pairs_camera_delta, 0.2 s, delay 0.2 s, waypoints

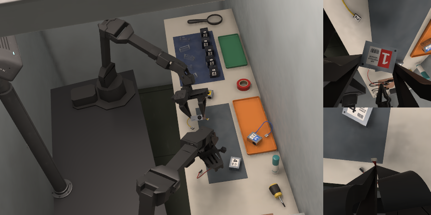R 184 222 1632, 16 66 73, 43 62 -66, 1. L 142 33 1778, 31 91 29, 89 -17 -43, 49. Camera 1449, -14 -67 -73

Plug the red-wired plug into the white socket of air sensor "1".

R: position x=-14 y=-30 z=-41 rotation rx=+0.5 ry=+0.7 rz=-0.1 grip=-1 | L: position x=+21 y=+43 z=-55 rotation rx=-25.5 ry=-33.8 rz=-0.7 grip=-10
